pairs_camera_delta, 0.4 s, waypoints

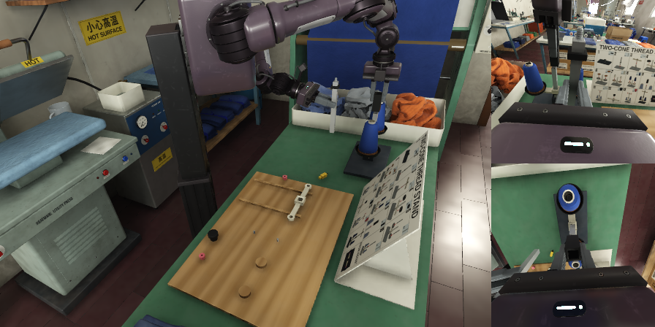R 464 -231 1102, 10 81 57, 88 19 -44, 25. L 313 -217 1124, 88 40 -26, -45 54 -70, 15. Base. Camera 756, -9 -82 -57

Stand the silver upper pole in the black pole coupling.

R: position x=+4 y=+16 z=+17 rotation rx=-0.1 ry=-0.2 rz=+0.3 grip=-25 | L: position x=+0 y=+0 z=+0 rotation rx=-0.2 ry=-0.1 rz=+0.4 grip=-15 | base forward=+0 left=+0 turn_left=+0.0
